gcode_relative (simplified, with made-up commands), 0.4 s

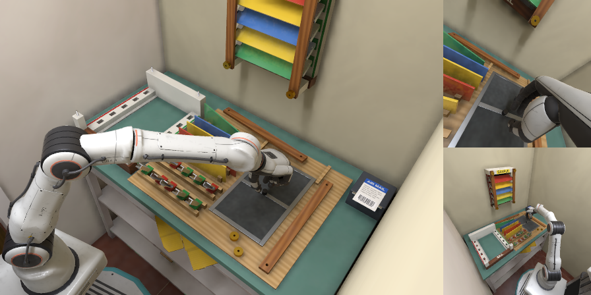R 551 -501 98, 0 0 -100, 90 -44 0, 22, tips 22 44 176, 33 87 177, 9 87 177, -14 57 93, -30 56 83. Base. Camera -186 -677 1034, 64 28 -72, 42 -91 2

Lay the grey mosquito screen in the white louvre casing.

G91 G1 X24.4 Y-1.4 Z-17.3 A0.4 B0.0 C-2.6 S27.2
M100 (thumb) -1.0 -4.8 1.8
M100 (index) 1.1 4.1 1.0
M100 (middle) 0.0 3.1 1.4
M100 (ring) 0.1 -0.3 1.1
M100 (little) -0.3 -0.2 1.6
